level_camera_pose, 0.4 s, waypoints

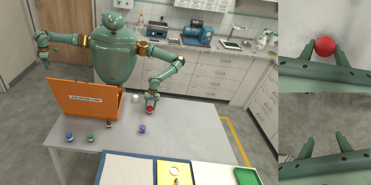R -591 696 1108, 0 100 -1, 28 -1 -96, 59. L 179 897 964, -3 94 -34, -100 -1 6, 51. Base. Camera 941, 7 62 79, 99 -11 0
R352674527500600499528499404059 L545724491497594466400499506051 B500500500

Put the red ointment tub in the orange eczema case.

L545724491497594466400499506041
